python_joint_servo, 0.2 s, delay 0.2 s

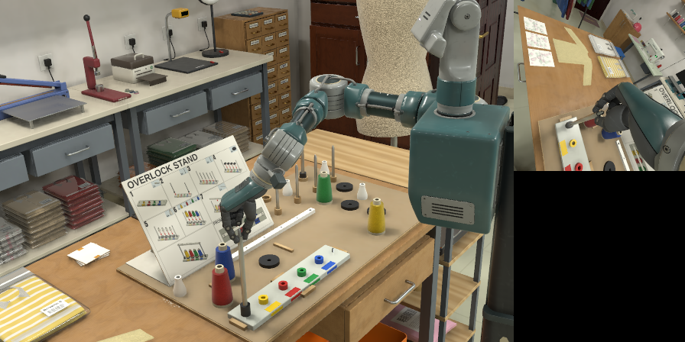R joints 93 7 -94 105 56 -73 74, 465 195 244, 0 0 -100, 86 51 0, 0, tips 8 39 124, 22 55 125, 6 44 70, -10 41 62, -22 41 56. Torso joints 766. Base. Camera -172 1251 941, 44 -80 -40, -89 -46 -6
arm.servo_j([1.626, 0.130, -1.644, 1.831, 0.984, -1.268, 1.289])
arm.gripper.move(0.000)
arm.move_thumb(0.008, 0.039, 0.124)
arm.move_index(0.022, 0.055, 0.125)
arm.move_middle(0.006, 0.044, 0.070)
arm.move_ring(-0.010, 0.041, 0.062)
arm.move_little(-0.022, 0.041, 0.056)
torso.move(0.766)
base.move(0.000, 0.000, 0.000)

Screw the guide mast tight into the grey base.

arm.move_thumb(0.020, 0.053, 0.118)
arm.move_index(0.019, 0.042, 0.119)
arm.move_little(-0.021, 0.041, 0.055)
